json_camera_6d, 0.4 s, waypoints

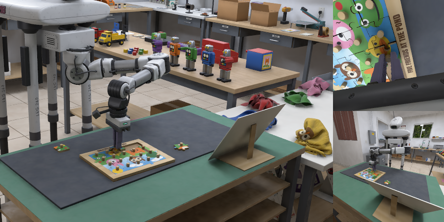R -189 130 1729, -5 94 33, -57 -30 77, 10. Base. Camera 750, 5 -94 -33
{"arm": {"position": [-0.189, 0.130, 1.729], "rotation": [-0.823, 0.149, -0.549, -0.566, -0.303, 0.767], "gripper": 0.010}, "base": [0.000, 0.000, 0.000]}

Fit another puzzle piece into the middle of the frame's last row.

{"arm": {"position": [-0.190, 0.135, 1.731], "rotation": [-0.823, 0.149, -0.548, -0.566, -0.302, 0.767], "gripper": 0.000}, "base": [-0.001, 0.000, 0.000]}
